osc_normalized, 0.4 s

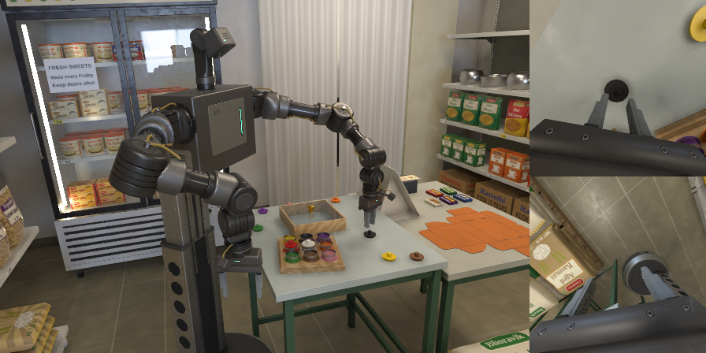R 401 -380 177, 0 0 -100, -93 -37 0, 80. L 532 397 61, 0 0 -100, -26 -96 0, 32. Camera 913 -1105 786, -48 82 -31, 87 49 -5

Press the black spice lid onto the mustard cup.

[0.000, 0.000, 0.000, 0.000, 0.000, 0.000, -0.46, 0.011, 0.010, -0.041, 0.000, 0.000, 0.000, 0.41]
